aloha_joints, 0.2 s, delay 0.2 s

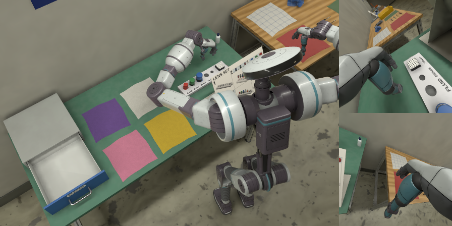R joints 69 107 -50 131 70 -52 47, 518 -503 281, 0 0 -100, 99 -15 0, 119, tips 21 -14 152, 30 130 154, 6 130 155. L joints 82 31 -60 91 77 -67 -24, 755 4 117, 0 0 -100, -31 95 0, 59, tips 21 -18 153, 30 -98 155, 6 -97 154. Torso joints 475. Base. Camera -620 606 1742, 52 -11 -85, -28 -96 -5
[1.426, 0.542, -1.047, 1.584, 1.340, -1.171, -0.414, 0.49, 0.021, -0.018, 0.153, 0.030, -0.098, 0.155, 0.006, -0.097, 0.154, 1.213, 1.862, -0.874, 2.283, 1.226, -0.914, 0.825, 1.00, 0.021, -0.014, 0.152, 0.030, 0.130, 0.154, 0.006, 0.130, 0.155, 0.475, 0.000, 0.000, 0.000]

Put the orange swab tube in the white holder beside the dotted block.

[1.452, 0.575, -1.013, 1.445, 1.439, -1.192, -0.589, 0.49, 0.021, -0.018, 0.153, 0.030, -0.097, 0.155, 0.006, -0.097, 0.154, 1.213, 1.862, -0.874, 2.282, 1.227, -0.914, 0.825, 1.00, 0.021, -0.014, 0.152, 0.030, 0.130, 0.154, 0.006, 0.130, 0.155, 0.475, 0.000, 0.000, 0.000]
